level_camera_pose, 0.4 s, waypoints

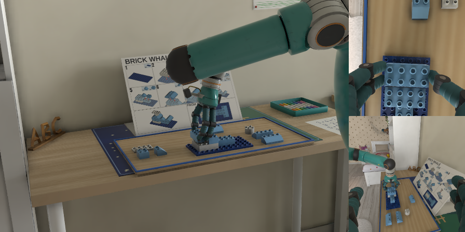R 508 107 1464, -99 12 -8, -9 -6 99, 126, tips 0 -75 146, 12 74 147, -12 74 147. L 55 422 1303, -28 96 -10, -31 0 95, 57, tips 0 38 145, 12 -37 146, -12 -37 146. Base. Camera 1228, -1 27 96, 100 5 0
R627527616401512492491494599126t500500500i500500500m500500500 L514605576472596490469500595057t500500500i500500500m500500500 B500500500

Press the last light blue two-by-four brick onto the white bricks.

L515606576472596491469500595043t500473492i500522495m500523495 B501501500
